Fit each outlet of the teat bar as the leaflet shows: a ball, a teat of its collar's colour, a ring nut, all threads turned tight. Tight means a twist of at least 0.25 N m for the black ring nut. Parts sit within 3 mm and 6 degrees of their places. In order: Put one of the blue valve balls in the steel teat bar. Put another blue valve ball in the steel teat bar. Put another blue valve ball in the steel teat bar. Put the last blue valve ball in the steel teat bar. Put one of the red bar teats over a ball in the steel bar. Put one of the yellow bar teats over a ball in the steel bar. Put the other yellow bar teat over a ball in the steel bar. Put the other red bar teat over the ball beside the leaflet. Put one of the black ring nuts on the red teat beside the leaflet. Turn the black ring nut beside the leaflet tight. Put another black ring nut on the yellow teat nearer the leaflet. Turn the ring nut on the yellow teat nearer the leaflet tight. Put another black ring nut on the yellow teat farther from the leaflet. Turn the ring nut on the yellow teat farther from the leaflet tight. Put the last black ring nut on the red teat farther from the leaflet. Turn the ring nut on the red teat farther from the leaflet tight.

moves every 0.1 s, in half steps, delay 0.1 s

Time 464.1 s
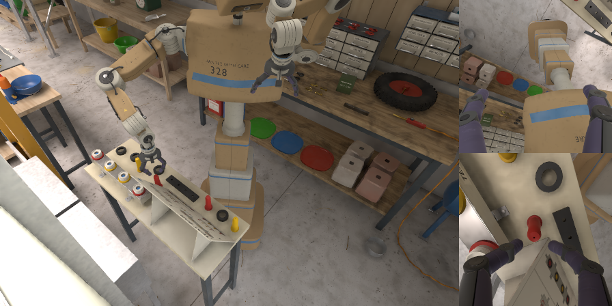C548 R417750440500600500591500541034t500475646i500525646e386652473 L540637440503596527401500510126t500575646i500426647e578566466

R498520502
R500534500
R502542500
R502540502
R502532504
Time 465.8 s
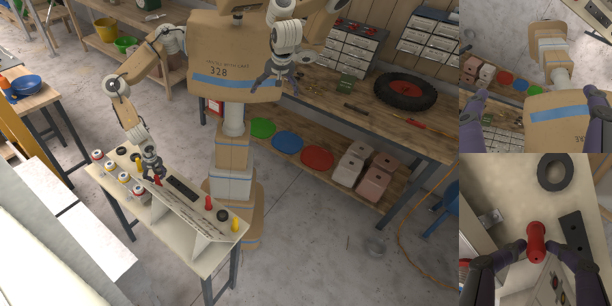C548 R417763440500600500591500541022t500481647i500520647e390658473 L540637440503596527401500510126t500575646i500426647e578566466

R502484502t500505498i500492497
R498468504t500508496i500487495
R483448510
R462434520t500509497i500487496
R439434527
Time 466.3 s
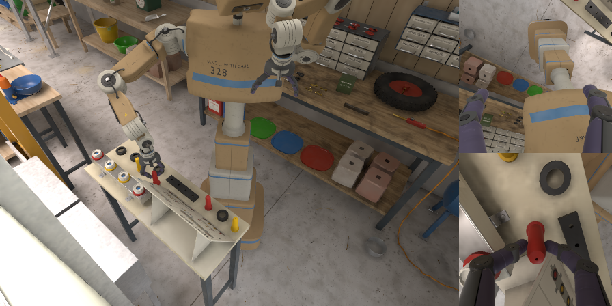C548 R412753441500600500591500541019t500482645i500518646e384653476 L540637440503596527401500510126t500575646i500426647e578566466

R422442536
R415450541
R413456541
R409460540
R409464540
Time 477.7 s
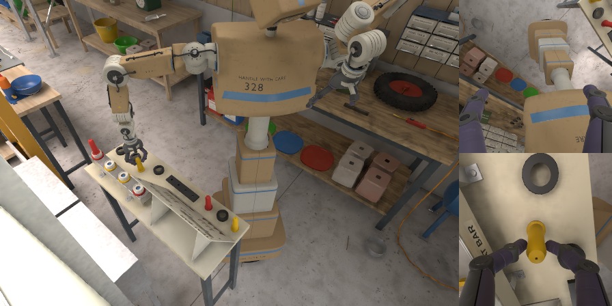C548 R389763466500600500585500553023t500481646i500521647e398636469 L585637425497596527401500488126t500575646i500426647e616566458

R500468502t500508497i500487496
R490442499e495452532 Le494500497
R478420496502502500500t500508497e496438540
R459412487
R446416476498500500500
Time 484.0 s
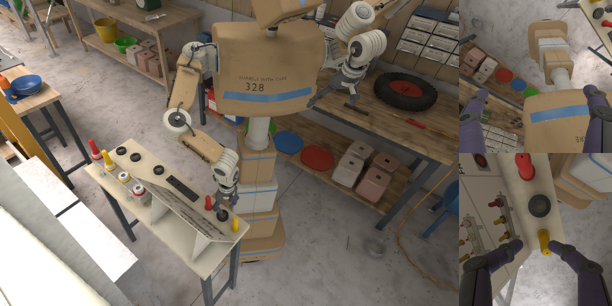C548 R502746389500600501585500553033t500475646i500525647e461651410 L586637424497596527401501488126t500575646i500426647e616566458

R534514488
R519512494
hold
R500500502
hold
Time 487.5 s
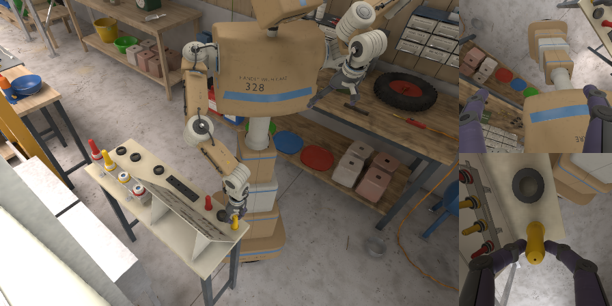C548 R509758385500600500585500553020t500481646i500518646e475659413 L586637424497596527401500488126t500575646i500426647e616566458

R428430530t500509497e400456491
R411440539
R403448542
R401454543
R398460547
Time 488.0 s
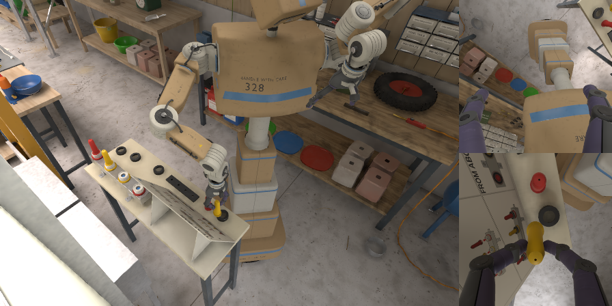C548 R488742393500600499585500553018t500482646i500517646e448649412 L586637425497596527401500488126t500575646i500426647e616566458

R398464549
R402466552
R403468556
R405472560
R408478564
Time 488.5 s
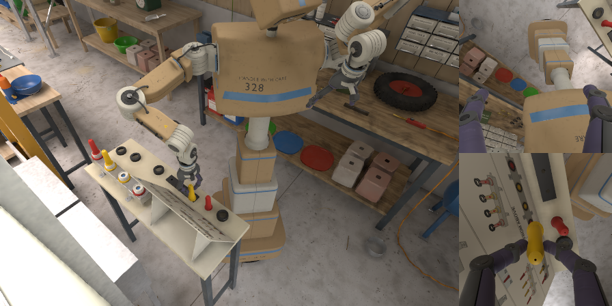C548 R459733408500600499585500553017t500483645i500516646e416640431 L585637425497596527401500488126t500575646i500426647e616566458

R410482569
R412486573
R414488571
R410490569
R407490562
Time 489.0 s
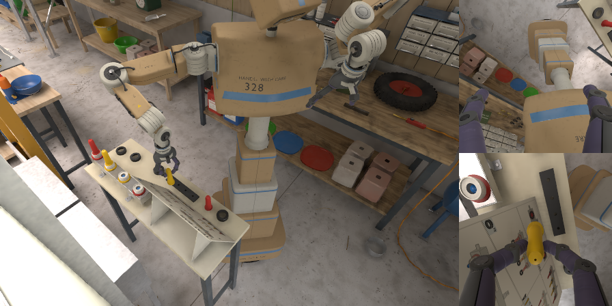C548 R434730426500600500585500553017t500483645i500516646e400634458 L585637425497596527401500488126t500575646i500426647e616566458

R401490556
R394492545
R394492533500500502500e495482568
R391492524e499490550
R392494516e499496530
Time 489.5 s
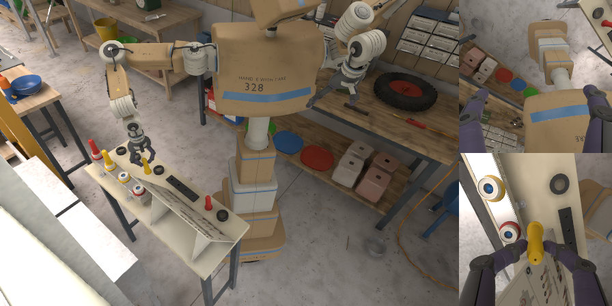C548 R408728436500600500585500552017t500483645i500516646e397628477 L585637425497596527401500488126t500575646i500426647e616566458

R394498510
R401506507
R421516505
R443522504
R470522503
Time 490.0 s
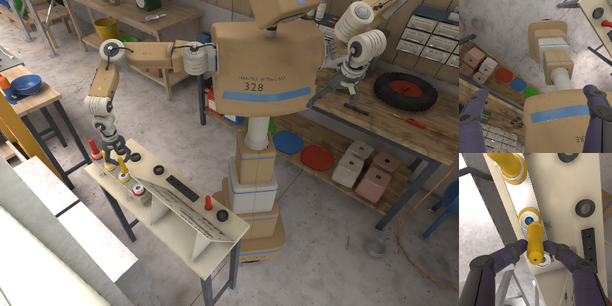C548 R382731438500600500585499553017t500483645i500516646e397627479 L585637424497596527401500488126t500575646i500426647e616566458

R487516505
R498508504
hold
hold
hold
hold
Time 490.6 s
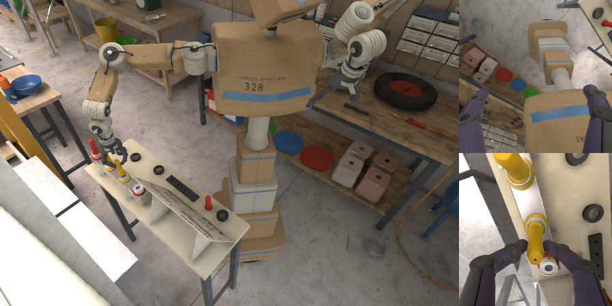C548 R379735438500600500585500553017t500483645i500516646e397628476 L585637425497596527401500488126t500575646i500426647e616566458

hold
R506496501
hold
hold
hold
R504506504
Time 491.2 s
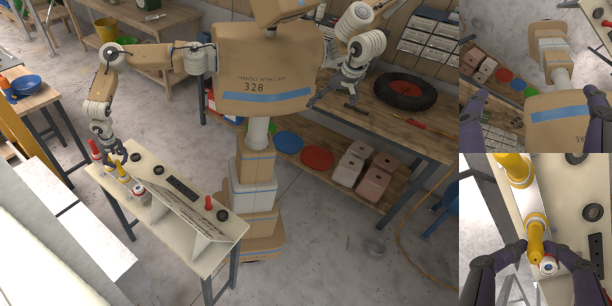C548 R380735438500600500585500553017t500483645i500516646e397628476 L585637425497596527401500488126t500575646i500426647e616566458

R505516507
R503516506
R502510504
R502504502
hold
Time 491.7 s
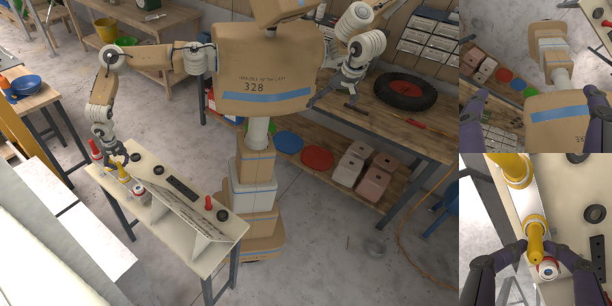C548 R380738438500600500585500553017t500483645i500516646e397629474 L585637424497596527401500488126t500575646i500426647e616566458

hold
Rt500506498i500492497
Rt500502499i500497499
Rt500499500i500501500
R504494502t500497500i500503500
R504484502t500495500i500505500
R502468504t500493500i500507500
R504448504t500495500
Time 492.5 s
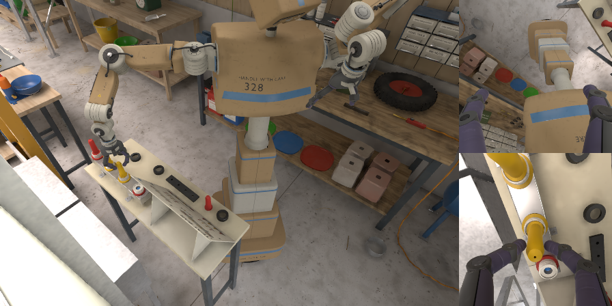C548 R380735438499600500585500553028t500477646i500522646e397628476 L585637424497596527401501488126t500575646i500426647e616566458

R510438501i500503500
R535454492
R564478485e498506504
R587498479
R597508475
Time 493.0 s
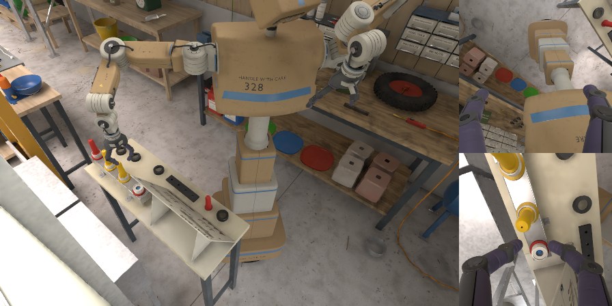C548 R392727435499600500585501553034t500474646i500525647e397627480 L585637425497596527401501488126t500575646i500426647e616566458

R606514473
R608514474
R605516475
R603518477
R603520475
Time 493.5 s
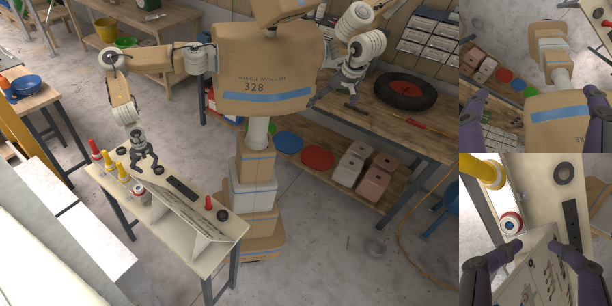C548 R419732428499600500585501553034t500474646i500525647e398631466 L585637424497596527401500488126t500575646i500426647e616566458

R603520475
R601520475
R601520475e540528408
R603520477
R601518475
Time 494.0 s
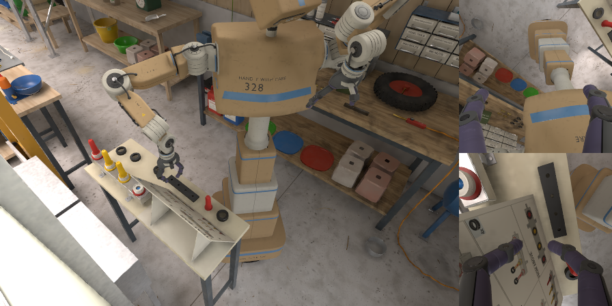C548 R446738420499600500585501553034t500474646i500525647e407639442 L585637424497596527401501488126t500575646i500426647e616566458

R601522475
R601524477
R595524478
R585522479
R572522484
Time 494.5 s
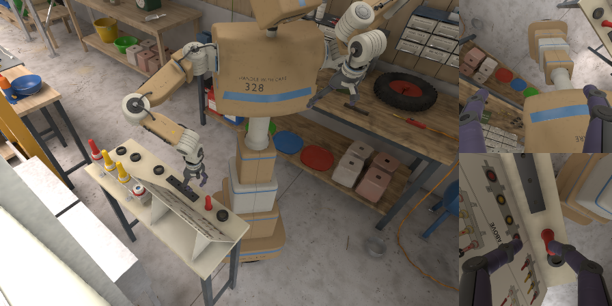C548 R472745414499600500585500553034t500474646i500525647e427649423 L586637424497596527401501488126t500575646i500426647e616566458

R556518488
R535514494
R518510498
R508504501
hold
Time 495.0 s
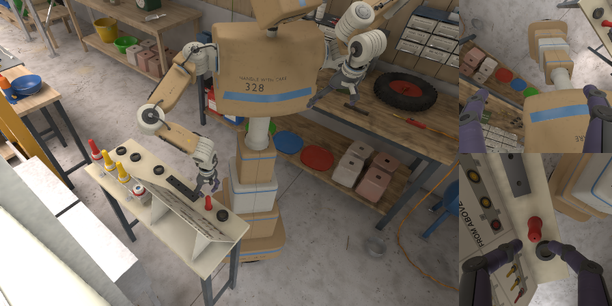C548 R480750412499600500585500553034t500474646i500525647e435653419 L586637425497596527401500488126t500575646i500426647e616566458

hold
hold
hold
R500498502
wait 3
R500506500
R500518500
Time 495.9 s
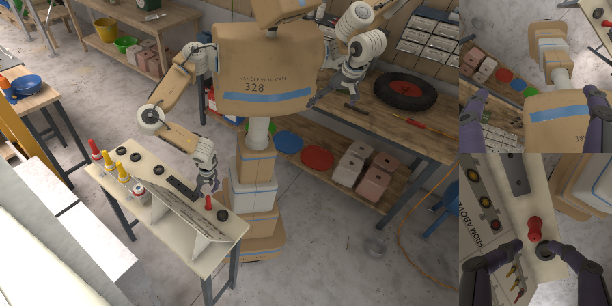C548 R480750412500600500585500553034t500474646i500525647e435653419 L585637424497596527401500488126t500575646i500426647e616566458

R500534500
R502544502
R502542502e512518503
R502534502e510514501
R502520502e506508501
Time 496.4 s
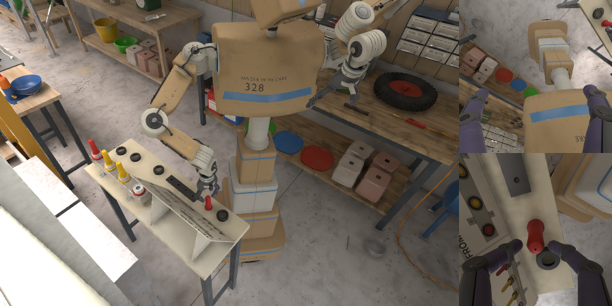C548 R480760411499600500585500553034t500474646i500525647e438659421 L585637424497596527401500488126t500575646i500426647e616566458

R502510504
R502504502
hold
hold
hold
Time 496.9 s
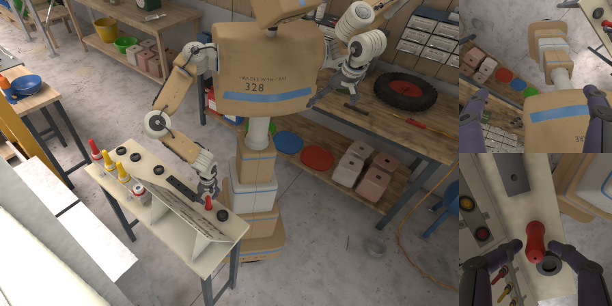C548 R480763411500600500585500553034t500474646i500525647e438660421 L586637424497596527401500488126t500575646i500426647e616566458

Rt500504500i500495500
hold
Rt500504500i500495500
Rt500504500i500495500
Rt500504500i500495500
R500494502t500499500i500499500
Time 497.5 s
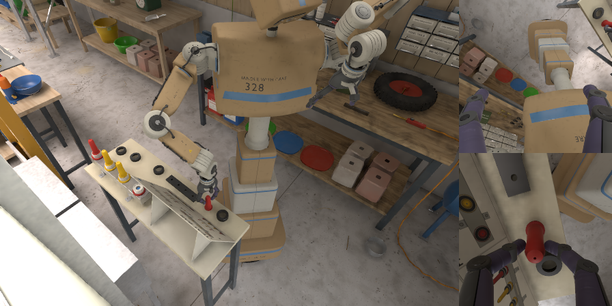C548 R480763411500600500585500553023t500479646i500519647e438660421 L586637424497596527401500488126t500575646i500426647e616566458

R500482502t500503499i500494498
R498468504t500506498i500490496
R481450512t500509497i500488495
R457436523500500498500
R432438533t500509497i500488496
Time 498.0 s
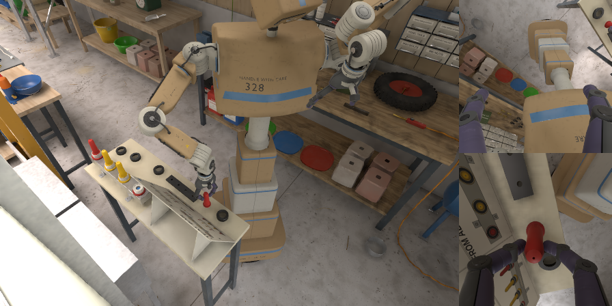C548 R475753413500600500585500552019t500481645i500517646e431654423 L586637424497596527401500488126t500575646i500426647e616566458

R417450539500500500500
R407458544
R407464544
R407466542
R407464542
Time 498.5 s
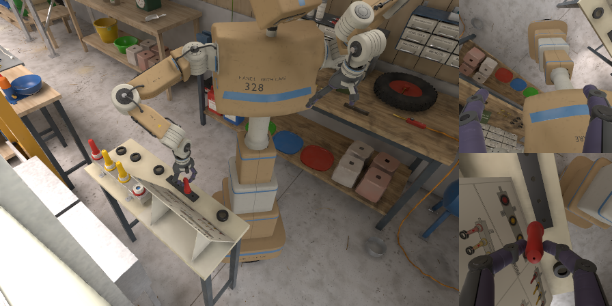C548 R451742424500600500585500552017t500482645i500516646e409643441 L585637425497596527401500488126t500575646i500426647e616566458

R409464540
R409462538
R406460536
R402460529
R402464509
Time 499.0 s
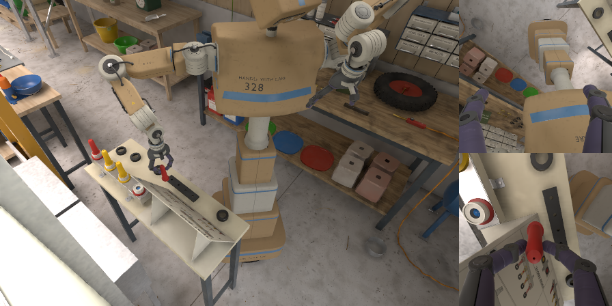C548 R428734432501600500585500553017t500482645i500516646e399633462 L585637425497596527401500488126t500575646i500426647e616566458

R403470487
R414482462
R429496448
R447510452
R464520466
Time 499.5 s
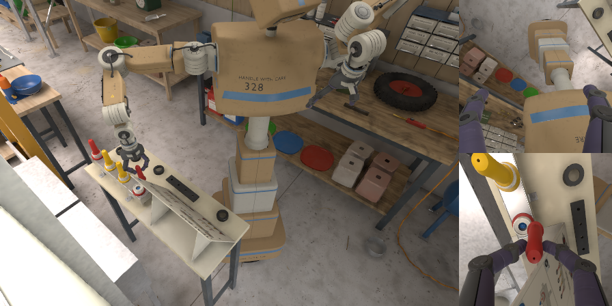C548 R405730424501600500585499553017t500482645i500516646e397630470 L585637424497596527401500488126t500575646i500426647e616566458

R482520484
R494514495
R500506502
R502500502
hold
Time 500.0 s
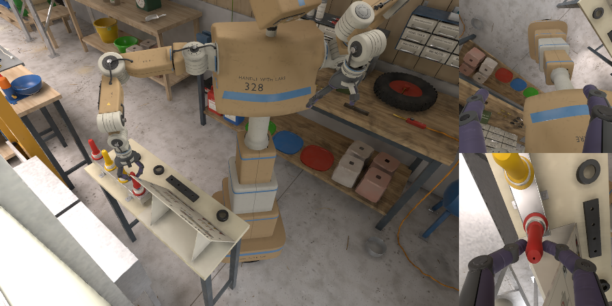C548 R401734420500600500585500553017t500482645i500516646e398632464 L585637425497596527401500488126t500575646i500426647e617566458

hold
R504508502
R504516504
R502516504
R502510502
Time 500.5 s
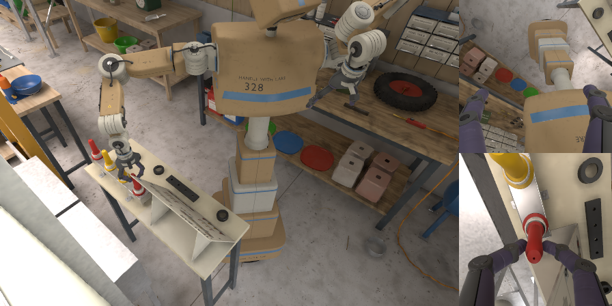C548 R401737420500600500585500552017t500482645i500516646e398633463 L585637424497596527401500488126t500575646i500426647e616566458

hold
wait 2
Rt500504499i500495499
Rt500501500i500499500
Rt500498500i500502500
R502496502t500496500i500504500
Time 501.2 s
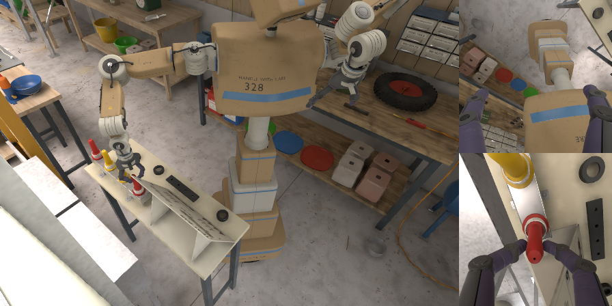C548 R401738420500600500585500552019t500481645i500517646e399633462 L585637425497596527401500488126t500575646i500426647e616566458

R502482504t500489500i500512500
R502466504t500477500i500524500
R506444505t500482500i500520500
R513434507t500490500i500512500
R538452516
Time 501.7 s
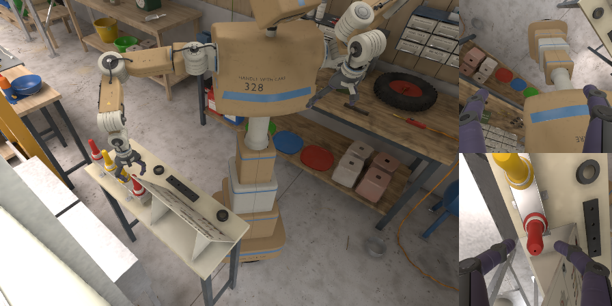C548 R401732421500600500585500553059t500461646i500537647e398631466 L585637424497596527401501488126t500575646i500426647e616566458

R567480528
R589506536
R599520537
R608528526
R609532512500498498500
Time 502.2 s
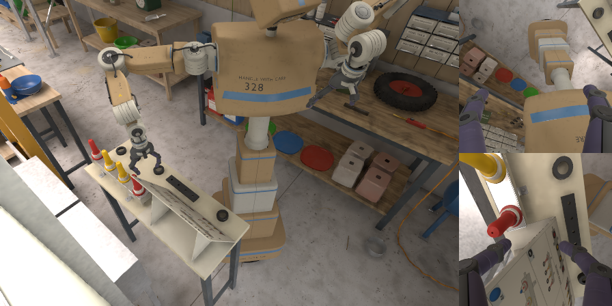C548 R419728427500600500585501552065t500459646i500540647e397630467 L585637425497596527401501488126t500575646i500426647e616566458

R609534496500490500500e526534410
R606534484500482500500e540534396
R604532471500474500500
R602532467500470498500
R601532461500468498500
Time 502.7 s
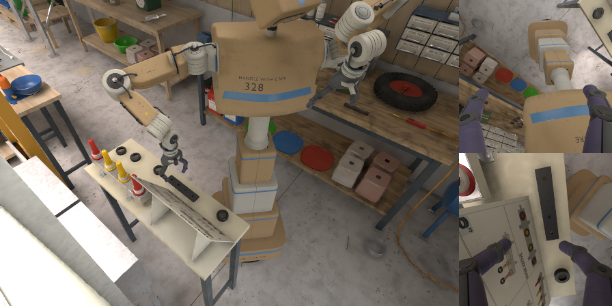C548 R447738425499600500578501562065t500458646i500540647e406639444 L585637424497596527401501488126t500575646i500426647e616566458

R599532457500466500500
R597534456500468500500
R598534452498468500500
R596536452498468500500
R594540454500466500500
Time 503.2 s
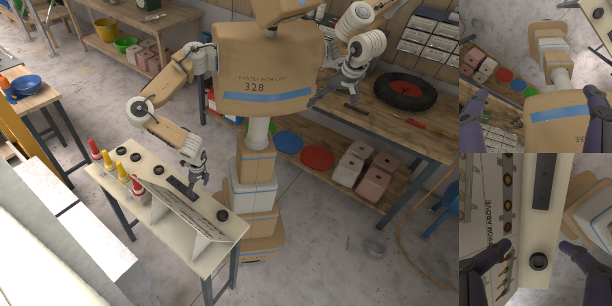C548 R475749411500600500554500584065t500458646i500540647e434652420 L586637424497596527401501488126t500575646i500426647e616566458

R585546457500466500500
R575548460498468498500
R558546470498468498500e576522484
R540544480498468500500
R521530490496476500500
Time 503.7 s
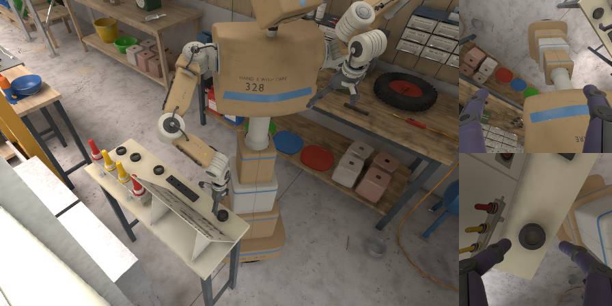C548 R495762401500600501525499597065t500458646i500540647e456659414 L586637424497596527401500488126t500575646i500426647e616566458

R508520499498482500500
R502510502
hold
hold
R500496502
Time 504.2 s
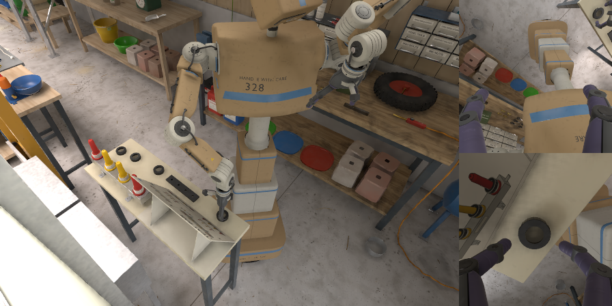C548 R497767400500600500515500599065t500458646i500540647e459661414 L586637425497596527401500488126t500575646i500426647e616566458

R500498502
R500508502
R500520504
R500530502
R500532502
R502524502
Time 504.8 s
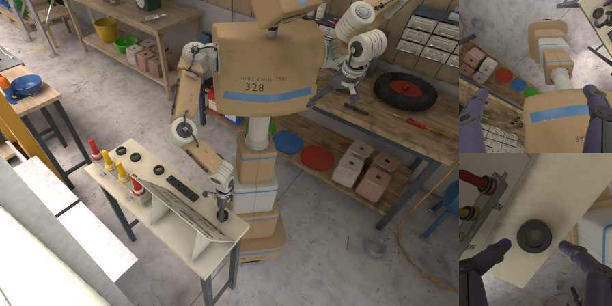C548 R497771400500600500515500599065t500458646i500540647e460663415 L586637424497596527401500488126t500575646i500426647e616566458

R502512502
R500504502
hold
hold
R500498502498498500500t500505500i500495500
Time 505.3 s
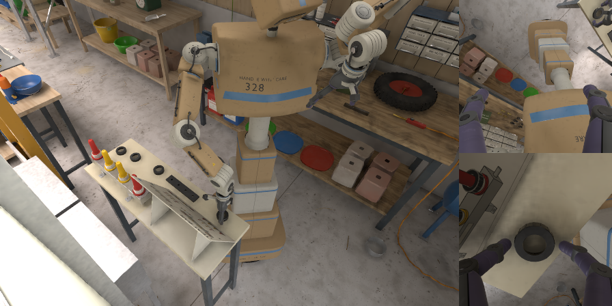C548 R497775400500600500515500599065t500458646i500540647e462666417 L586637424497596527401500488126t500575646i500426647e616566458

hold
Rt500505500i500495500
Rt500505500i500495500
Rt500505500i500495500
R500494504i500493499
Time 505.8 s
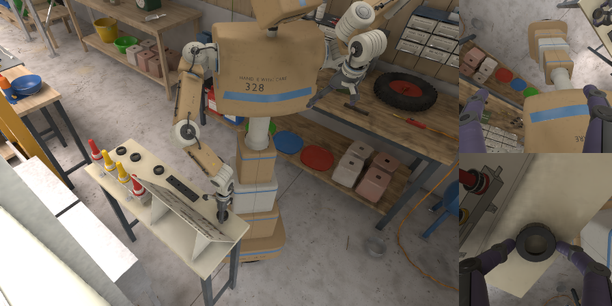C548 R497775400500600500514500599053t500465646i500535647e462666417 L586637424497596527401500488126t500575646i500426647e616566458

R500482504500502500500t500513497i500479495
R496466504t500522494i500467489
R474450513500504500500i500469490
R449440529i500471491
R429438538500504500500t500518496i500474493
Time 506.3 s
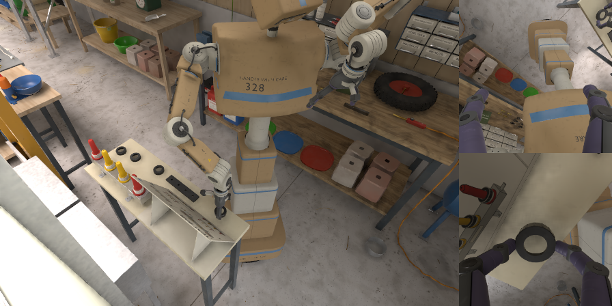C548 R493768402500600499516501599049t500467646i500532646e457662416 L586637424497596527401500488126t500575646i500426647e616566458

R417438543500504500500t500517496i500477494
R413442545502504500500t500515497i500478495
R413444545502504500500i500479495e410452532
R413446545502504500500t500514497i500480495
R410446546502504500500
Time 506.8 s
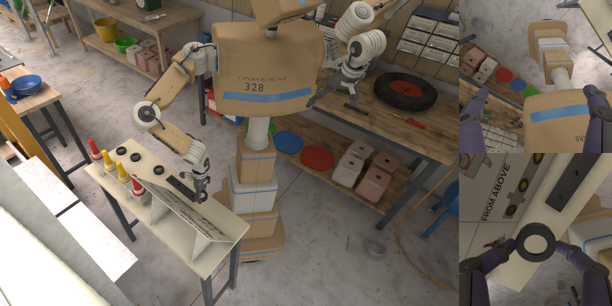C548 R469751413500600499520501598049t500467646i500533646e426648424 L585637424497596527401500488126t500575646i500426647e616566458

R412446547502504500500t500513497i500481495
R415448545
R411448542500504500500
R411450541
R411450539502504502500
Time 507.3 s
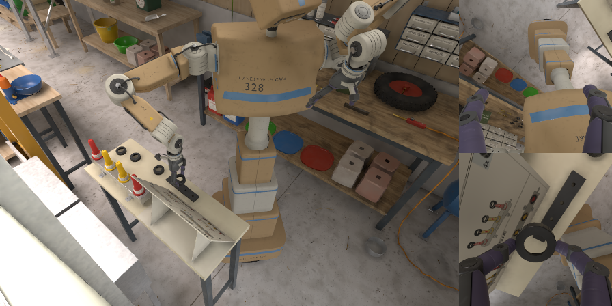C548 R444737425501600499523501597049t500466646i500533646e404637447 L585637425497596527401500488126t500575646i500426647e616566458

R412450535502504502500
R406450532500504500500
R404454528500504500500
R399456519500504502500
R403460507502504502500
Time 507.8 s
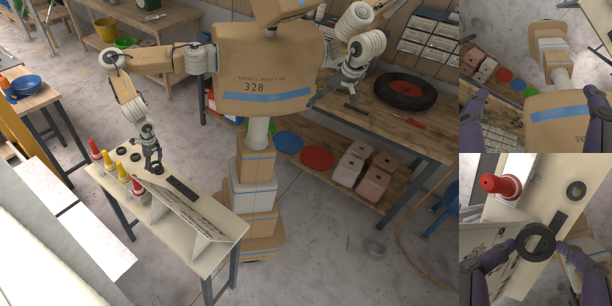C548 R418725432501600499527501596049t500466646i500533646e397630474 L585637425497596527401500488126t500575646i500426647e616566458

R417470483502504502500
R432482462500504502500
R453498453500504502500
R473510455500504502500
R487516470
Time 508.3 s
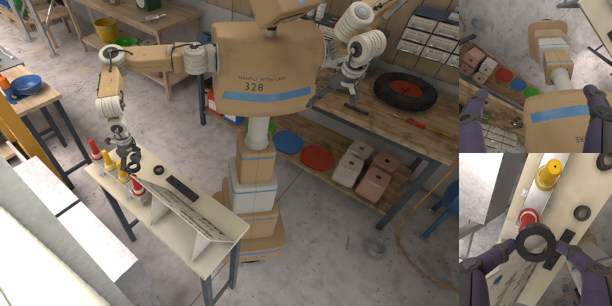C548 R401723422501600500530500595049t500466646i500533646e397630470 L585637424497596527401500488126t500575646i500426647e616566458

R495514487500502502500
R500506500
hold
hold
hold
